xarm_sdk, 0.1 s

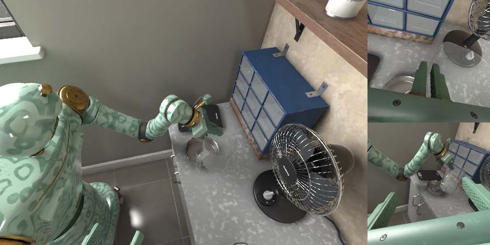R 437 -174 967, 28 94 -17, 89 -20 41, 110. L 709 192 845, 77 5 -64, 13 -99 8, 8. Camera 586 -260 1474, -1 62 -79, 100 1 0
right.set_servo_cartesian([437.1, -174.1, 966.6, 112.5, -64.0, 142.9])
right.set_gripper_position(850)
left.set_servo_cartesian([709.3, 192.0, 844.8, 172.7, -50.0, 13.0])
left.set_gripper_position(64)

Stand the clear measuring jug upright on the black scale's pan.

right.set_servo_cartesian([437.0, -173.9, 966.6, 112.4, -63.9, 142.9])
left.set_servo_cartesian([697.9, 247.2, 847.5, 172.8, -50.0, 19.1])
left.set_gripper_position(0)
